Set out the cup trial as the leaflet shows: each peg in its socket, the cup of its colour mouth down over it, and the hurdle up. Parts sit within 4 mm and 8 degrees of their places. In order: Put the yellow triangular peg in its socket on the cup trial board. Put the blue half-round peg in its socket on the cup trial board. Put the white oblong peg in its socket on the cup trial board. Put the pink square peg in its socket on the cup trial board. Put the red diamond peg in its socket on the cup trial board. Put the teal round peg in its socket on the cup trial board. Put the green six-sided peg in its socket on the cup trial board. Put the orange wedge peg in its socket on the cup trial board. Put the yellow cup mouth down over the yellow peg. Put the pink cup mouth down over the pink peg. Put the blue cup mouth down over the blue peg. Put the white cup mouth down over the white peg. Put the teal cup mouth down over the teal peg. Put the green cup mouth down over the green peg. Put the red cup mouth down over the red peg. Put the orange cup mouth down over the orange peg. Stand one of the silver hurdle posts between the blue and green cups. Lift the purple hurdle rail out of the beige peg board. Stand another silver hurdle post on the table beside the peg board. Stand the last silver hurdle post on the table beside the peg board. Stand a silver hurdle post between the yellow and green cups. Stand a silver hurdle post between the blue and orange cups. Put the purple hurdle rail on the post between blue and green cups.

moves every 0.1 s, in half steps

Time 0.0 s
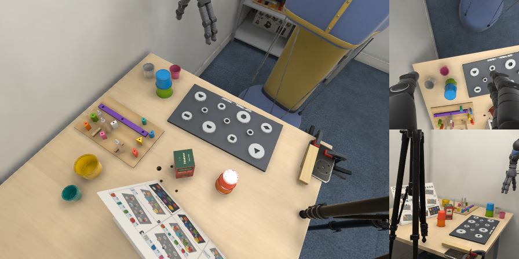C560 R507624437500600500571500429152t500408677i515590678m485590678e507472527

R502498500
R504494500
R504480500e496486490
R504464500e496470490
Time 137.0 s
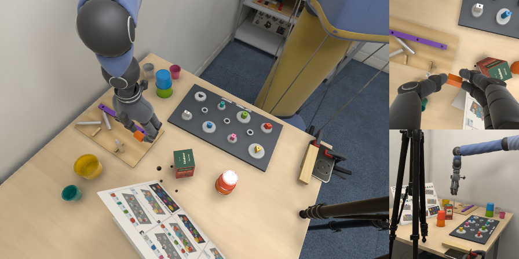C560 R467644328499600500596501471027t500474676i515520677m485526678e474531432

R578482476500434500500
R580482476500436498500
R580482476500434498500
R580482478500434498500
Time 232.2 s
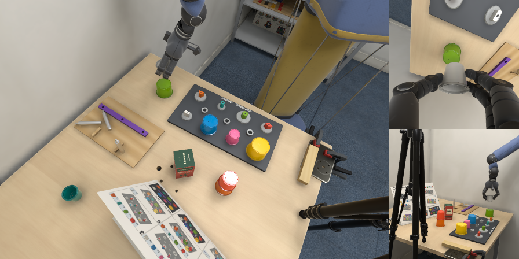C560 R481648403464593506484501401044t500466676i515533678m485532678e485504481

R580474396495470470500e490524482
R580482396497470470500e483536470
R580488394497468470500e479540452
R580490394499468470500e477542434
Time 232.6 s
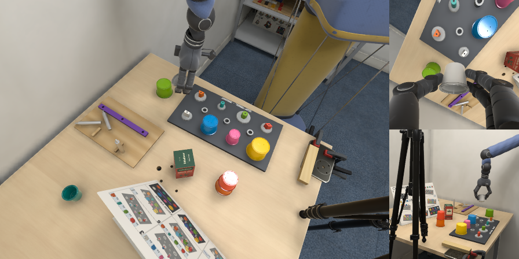C560 R498645380484599499507500400044t500466676i515533678m485532678e481511474

R582494394501468470500e474546422
R580496394503470470500e476552406
R580496396505470470500e480554394
R582498396507468472500
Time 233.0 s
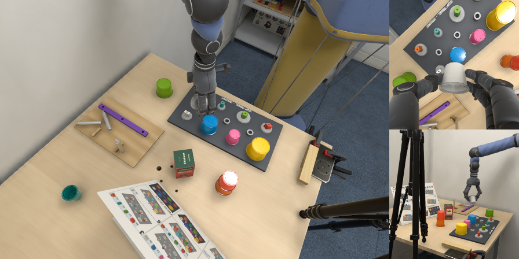C560 R516644357507600502531500405044t500466676i515533678m485532678e476522453

R580498396509470472500
R578500400511472474500
R574502405512472476500
R570502411512474478500
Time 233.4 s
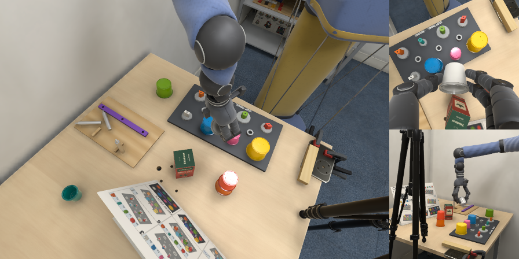C560 R533645335524596514551500414044t500466676i515533678m485532678e475536424

R564504421512476482500e520546378
R555504433510480486500e522522392
R543504447508484490500e522506406
R535504457506486492500e520496422
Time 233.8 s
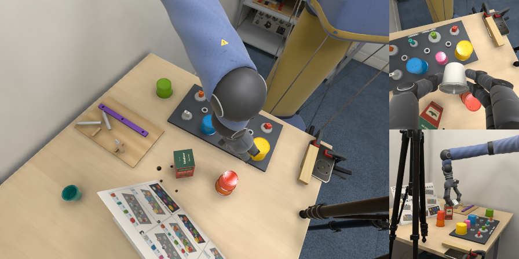C560 R544647321531591526563500423044t500466676i515533678m485532678e479542399

R533506459506488492500e523496424
R539510449508486490500e532494403
R551516437512482488500e550490373
R555520431514480488500e563490363
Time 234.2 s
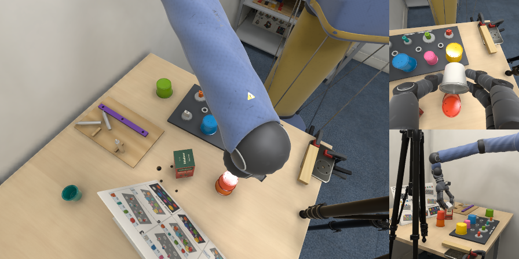C560 R554650309536586537573500431044t500466676i515533678m485532678e487540376

R553524435512480490500e569494369
R549528441510482492500e576496372
R547528445510482492500e584496378
R541534449510484492500e590502384
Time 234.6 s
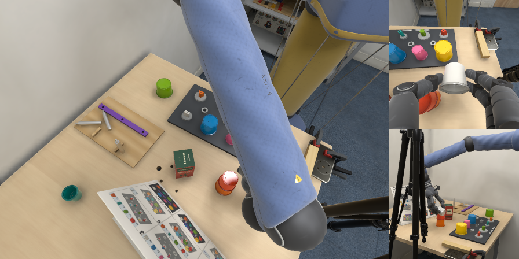C560 R564657295536579550582499442044t500466676i515533678m485532678e504538349

R539542453510486494500e596512390
R537546455508488496500e600518398
R533562461508488496500e608536406
R529574467506490496500e610548412
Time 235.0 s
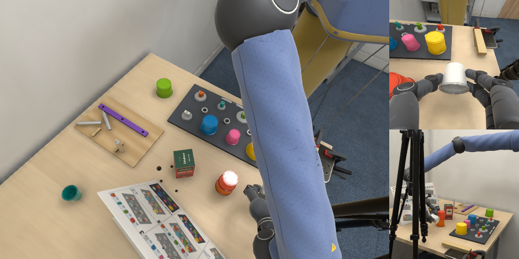C560 R572670286535572560587499450044t500466676i515533678m485532678e526542326

R522572480504492498500e597540434
R512558492e571522453
R504538500e541514471
R502520504e522510484
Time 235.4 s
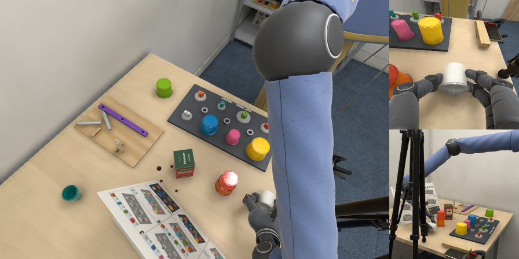C560 R574682283534571562588500453044t500466676i515533678m485532678e541546316

R502508504e512510490
R502500502
hold
hold
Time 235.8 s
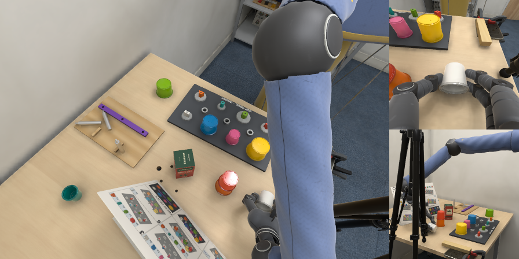C560 R574683283533571561588499453044t500466676i515533678m485532678e541547316

hold
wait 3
R500496506
hold
hold
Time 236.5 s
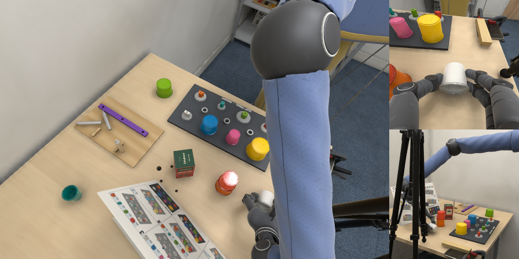C560 R574683284534572561588499453044t500466676i515533678m485532678e540546317

hold
R502500504504500498500
R502504504506500496500e543516473
R502506500504500498500
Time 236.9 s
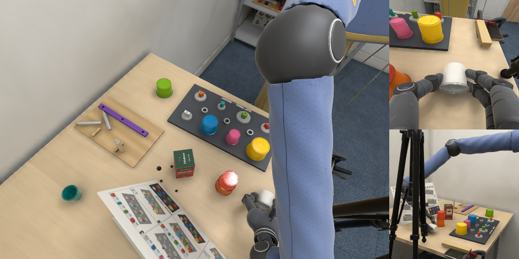C560 R574684284535569563588499452044t500466676i515533678m485532678e543547315

R502506500
R502508504
R502508504e524512486
R502506504e524508484
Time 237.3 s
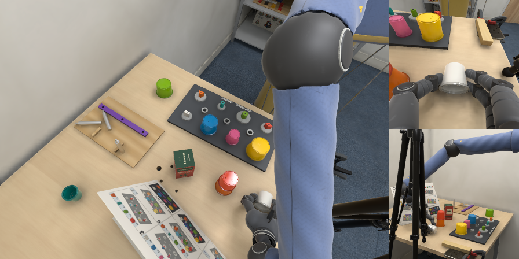C560 R574686284535569564588499453044t500466676i515533678m485532678e546549314

Re518508490
R502496502
hold
hold
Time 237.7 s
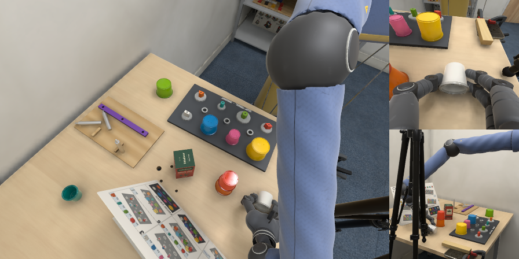C560 R574686284535569564588499453044t500466676i515533678m485532678e547548313

hold
hold
hold
R502494504t500507498i500495499m500495499
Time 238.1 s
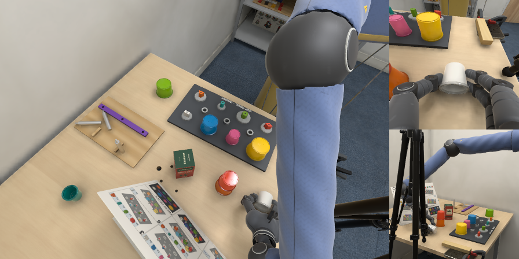C560 R574686284535569563588499453044t500466676i515533678m485532678e547548313

Rt500503500i500498500m500498500
Rt500499500i500501500m500501500
Rt500498500i500502500m500502500
Rt500497500i500503500m500503500
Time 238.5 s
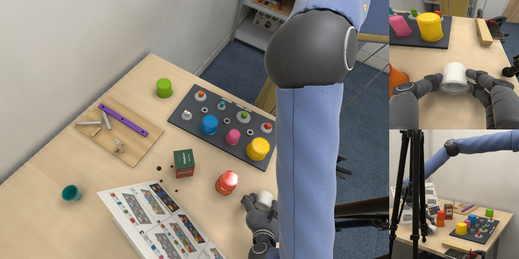C560 R574686284535569563588499453048t500464677i515535678m485533678e546548313

Rt500496500i500504500m500504500
Rt500494500i500506500m500507500
Ri500504500
hold
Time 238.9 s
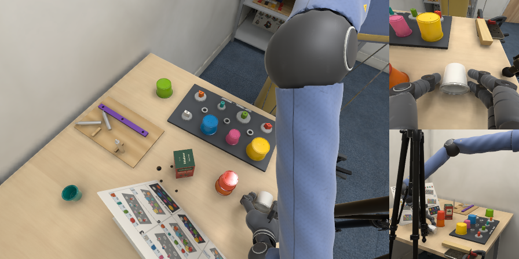C560 R574686284535569563588499453059t500458677i515540678m485540678e546548313

Rt500499500i500501500
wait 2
R502496506492500506500t500497500i500504500m500504500
R502494510480498512500
R502492512468498517500t500497500m500503500
